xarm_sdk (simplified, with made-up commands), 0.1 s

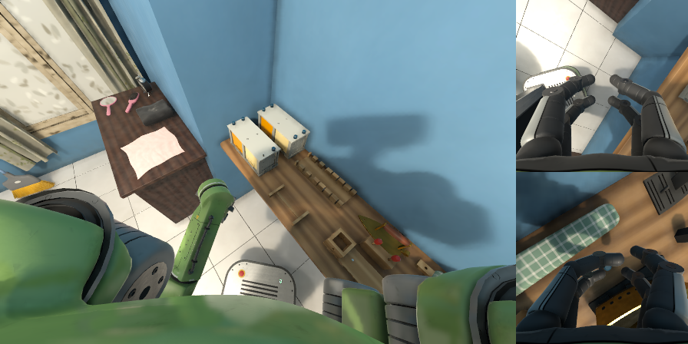R 39 -712 889, -2 -39 -92, -96 -25 13, 14, tips 18 19 123, 18 49 147, -18 39 147, -18 -2 143. L 333 190 885, 22 13 -97, 94 -27 18, 20, tips 19 18 147, 18 -18 147, -18 -18 147, -18 18 146. Base. Camera 99 10 1550, 54 9 -84, 17 -99 0
right.set_servo_cartesian([38.9, -712.2, 888.8, 172.0, -21.6, -72.5])
right.set_gripper_position(93)
right.move_thumb(18.4, 19.4, 122.9)
right.move_index(18.4, 49.2, 146.8)
right.move_middle(-18.4, 38.8, 147.0)
right.move_ring(-18.4, -2.4, 143.2)
left.set_servo_cartesian([333.2, 189.8, 884.7, 169.3, -10.4, 75.8])
left.set_gripper_position(137)
left.move_thumb(18.8, 18.3, 146.9)
left.move_index(18.4, -18.0, 146.9)
left.move_middle(-18.4, -17.9, 146.5)
left.move_ring(-18.4, 17.8, 146.3)
base.move(0.0, 0.0, 0.0)

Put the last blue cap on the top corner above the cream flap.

right.set_servo_cartesian([39.7, -711.0, 869.0, 172.0, -21.7, -72.5])
right.set_gripper_position(95)
right.move_thumb(18.4, 19.4, 120.9)
right.move_index(18.4, 49.6, 146.7)
right.move_middle(-18.4, 39.1, 147.0)
right.move_ring(-18.4, -2.9, 143.0)
left.set_servo_cartesian([333.2, 189.9, 884.7, 169.3, -10.2, 75.8])
left.set_gripper_position(140)
left.move_index(18.4, -18.8, 146.3)
left.move_middle(-18.4, -17.8, 146.6)
left.move_ring(-18.4, 18.1, 146.4)
base.move(-0.2, 0.0, 0.0)
